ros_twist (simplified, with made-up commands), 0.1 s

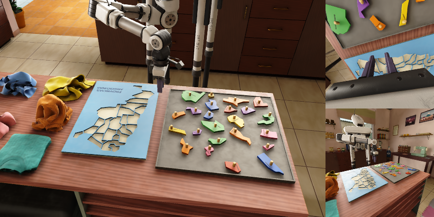R 628 152 929, -1 0 -100, 97 25 -1, 28. Base. Camera 1524 566 1631, -70 -32 -64, -41 91 1

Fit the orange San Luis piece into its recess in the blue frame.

twist: {linear: {x: -0.006, y: 0.157, z: -0.163}, angular: {x: 0.06, y: -0.01, z: -0.69}}
gripper: {position: 0.028}
cmd_vel: {linear: {x: 0.000, y: 0.000}, angular: {z: 0.00}}
